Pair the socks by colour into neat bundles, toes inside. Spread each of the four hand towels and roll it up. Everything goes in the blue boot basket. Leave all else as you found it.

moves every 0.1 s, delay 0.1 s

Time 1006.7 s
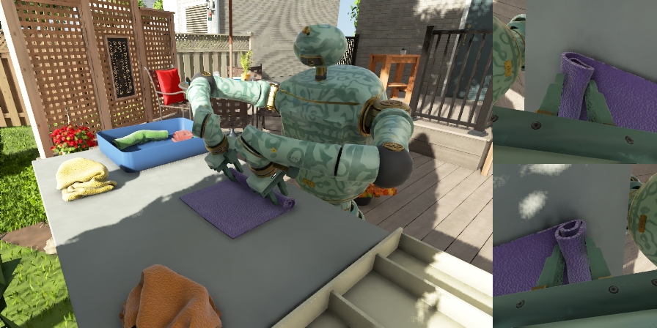C523 R495601462538587531562451561040e463534514 L524602425537587533432549446040e574556382

R493483495490500512500 L494484495490499512500
R498486499489500514500 L498487498489499514500
R503493502488500515500 L503494502488500514500
R504496503488500515500 L504497504488500515500e512503495
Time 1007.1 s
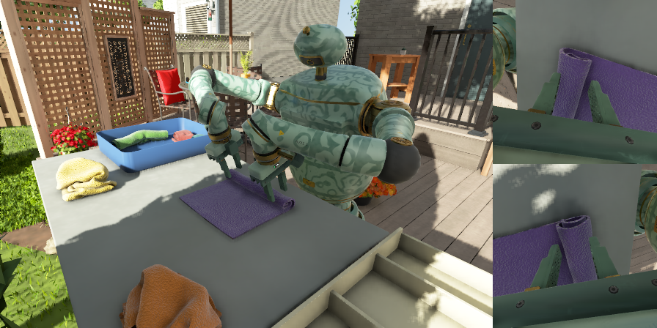C523 R493596461521596518569472567040e462527520 L523597424520596520425528440040e578553380

R505496504488500514504 L505496504488499515504e512503496
R506495504489500514500 L506496504489499514500
R506494504489500515500 L506496505489499514500
R505495503488500515500 L505496504488499514500
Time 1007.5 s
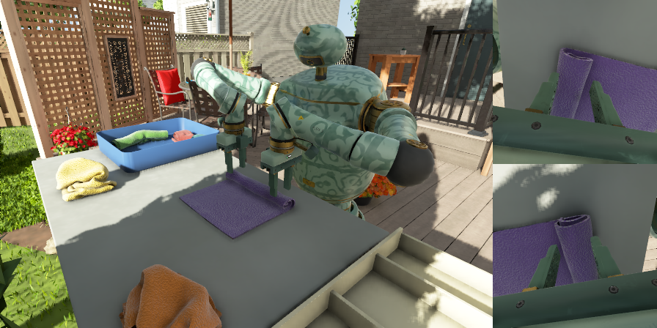C523 R495594462499600500572501569044e463520525 L525595426497600503423500436044e583554378

R505495503489500513500 L504495503489500513500
R503497503494500508500 L503496503494500508500
L501499501498500503500
R500500500500500500500 L500500500
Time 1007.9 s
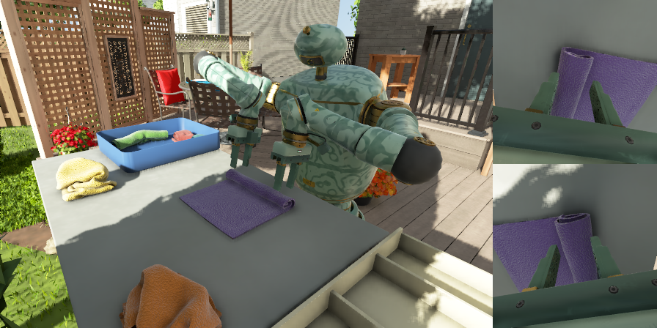C523 R497593464483598487571521567044e464517525 L526594427482598490425479437044e584552378

hold
hold
hold
R503512501499500500507e500503496 L501512501499500500507
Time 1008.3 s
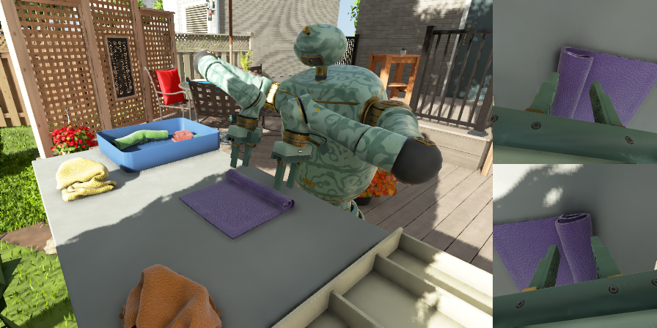C523 R497593463483598487571521567044e464517526 L526594427481598490425479437044e584552378

R505523502 L502522502
R503521501 L502521501
R501515500500499501500 L501515500
R501513501 L501513501
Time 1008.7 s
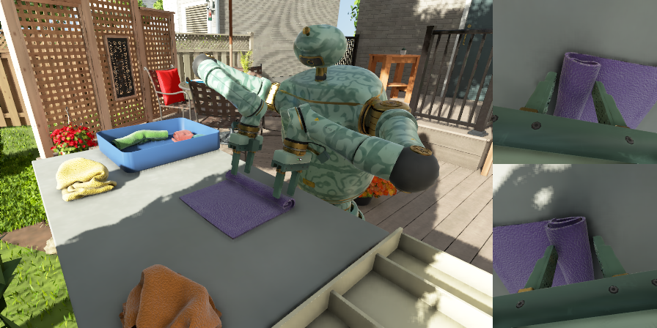C523 R498601464483598486571522567051e464521522 L527602427481598489425479437051e584559378

R501512501500500500494 L500512500499500501494
R499507500499500501500 L499508500499500502500
R498502499498500502494 L499502499498500502494
R498501499498500503500 L498500498498500502500
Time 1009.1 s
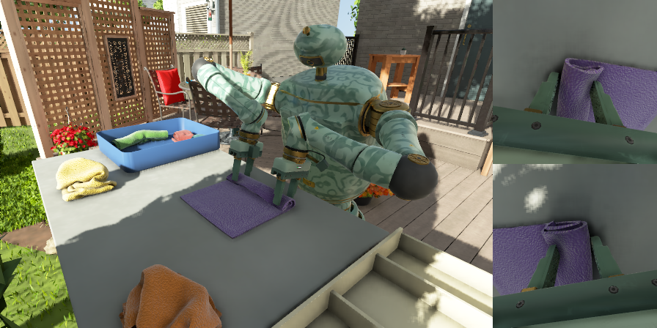C523 R498605463481597485570524568039e463523521 L526606427479597488426476438040e585562378

R497501499498500503493 L498500498498500503492
R497500499498500502500 L498500498498499503500
R498500499498500502494e499503500 L498500499498499502495
R497501499499501502500e498506499 L498500498498500502500
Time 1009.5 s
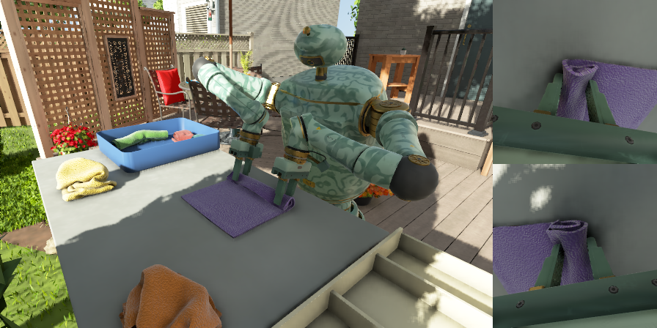C523 R497605463478596481569529567028e464523521 L526606426476596484427472438029e585562378

R497501499499501502494e497507500 L498500498498500502494
R498500499499500502500e497508500
R498500500499500502493e497506501 L499500499499500501494
R497500499e497507501 L498500498499500502500
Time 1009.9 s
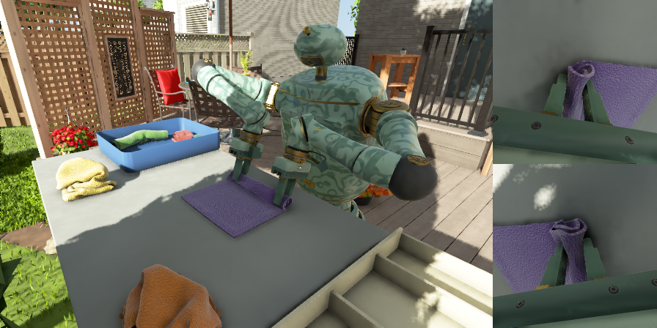C523 R496604462475595480568532566019e462525521 L525606426474595482428468439019e585562378

R497501499500500501500e498506500
R498501499500500501491e499504499 L499500498
R499501500500500501491e499501500 L499499499499500500500
R499502501500500500504
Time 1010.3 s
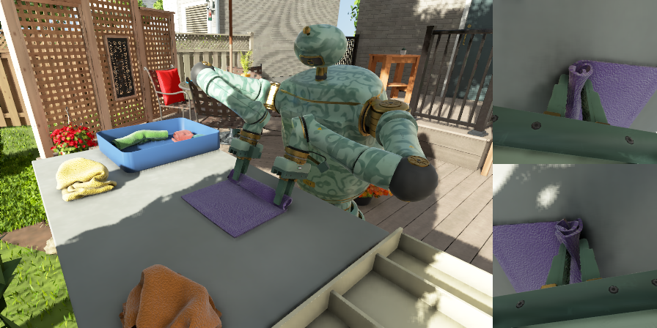C523 R495604462474594479567533566014e462527521 L524605425472594482428467439019e585562378

L500500499
R499501500
R500500500500500500500 L500500500
hold
hold
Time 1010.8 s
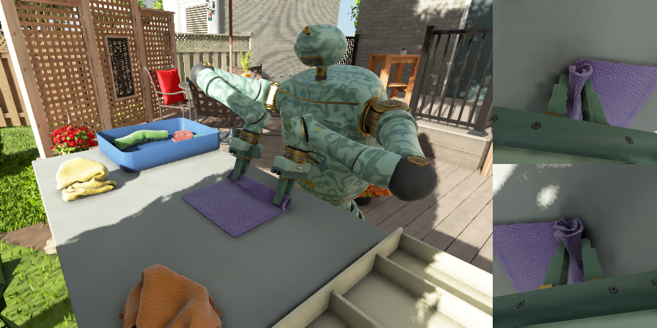C523 R496604462474594478567534566019e462527521 L524605425472594481428466439019e585562378

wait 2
R500500500500500500491 L500500500500500500491
hold
R499500500
hold
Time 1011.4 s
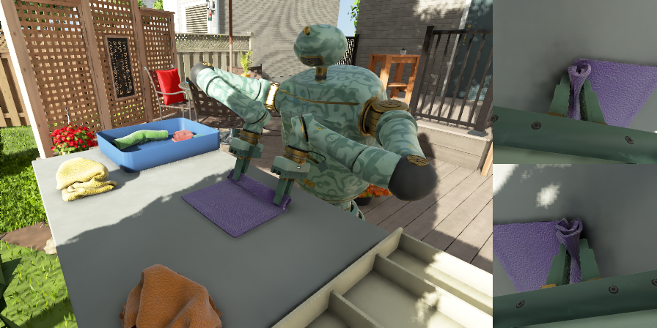C523 R495604462474594478567534566014e462527521 L524605425472594481428467439015e585562378

hold
L500500500500500500490
R500501500501500500490
L500500500500500500495
R499501501500500500495
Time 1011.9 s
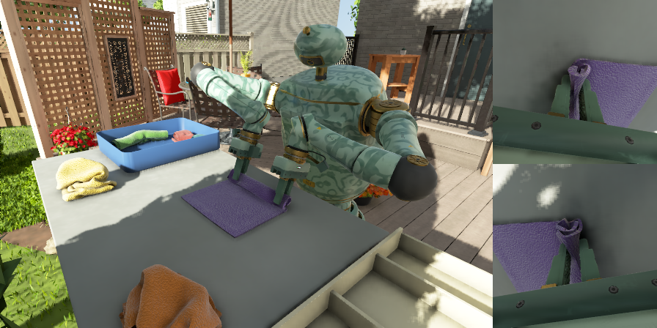C523 R495604461474594478567534566012e462527521 L524605425472594482428467439013e585562378

L501500500500500500495
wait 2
L500501499
R500501500
L500500499
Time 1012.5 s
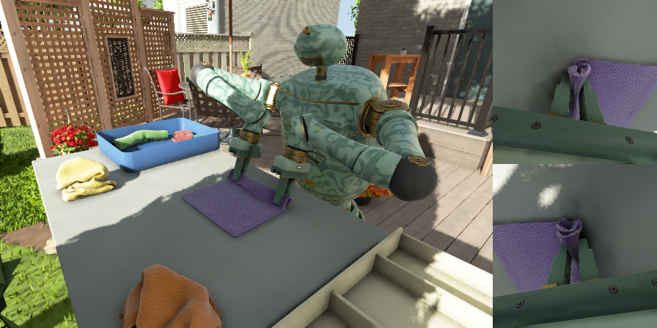C523 R495604462474594478567534566012e462527522 L524605425472594482428467439014e585563378

R499501500 L500500499499500500500
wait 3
L500500499
hold
hold
R504500504504501496500 L504499503503500496500
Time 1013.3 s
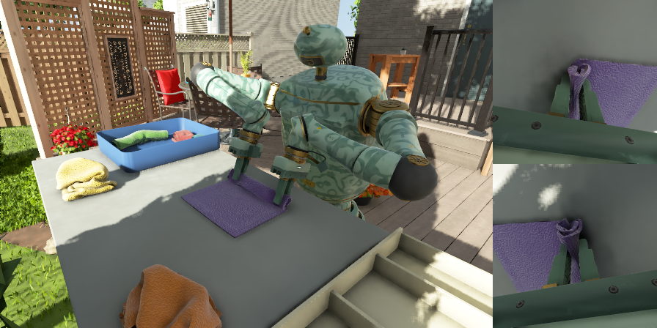C523 R495604462474594478567534566012e462527522 L524605425472594482428467439014e585562378

R508500507507501492500 L509497506506500492500
R510499509508501491500 L512496508507500491500
R511499511509501490492 L512496508508500491500
R510499510510501489500 L511497508509500489500
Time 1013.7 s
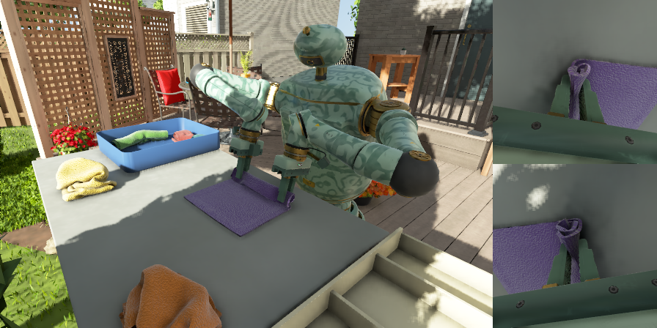C523 R499603465486598489571518568011e461528523 L528604428484598492425482437013e585559378

R509499509510500488500 L509497507509501488500
R509499508510500488504 L509497507509501488500
R509498508510501488500 L509498507509500489500
R506498506510500488500 L506498504509500489500
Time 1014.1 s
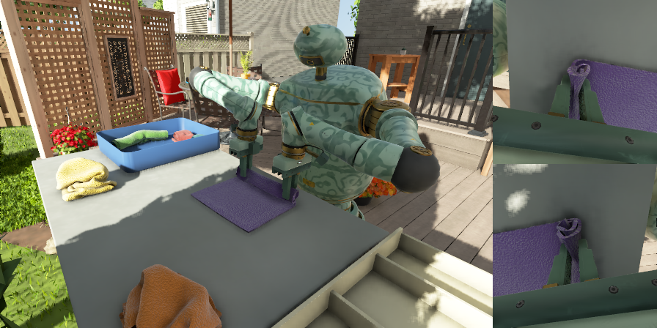C523 R503602468503600502573496569011e460531523 L532603431501600505423504436013e584557378

R502498503510500488500 L502497501509501488500
R500498501510500487500 L500497500510501488500
R500497500510500488500 L500497499510500488500
R500498500509500489500 L500499499509500489500
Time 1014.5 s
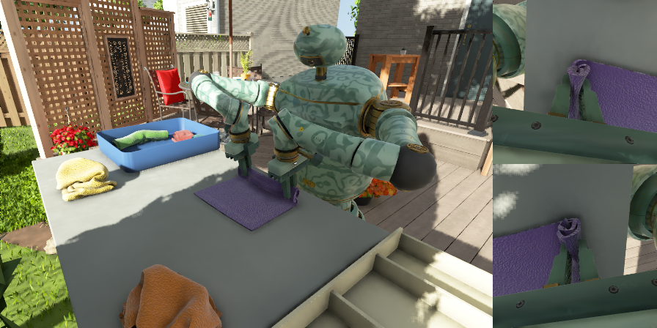C523 R503601468520596517570474567011e459534522 L532602431519596519425527439013e582556378

R499500500509500489500 L499500499508501490500e492504503
R498501500509500490500 L498500499508501490500
R498501499508501491500 L498500498507501490500
R496501497506500492500 L497499496506500492500
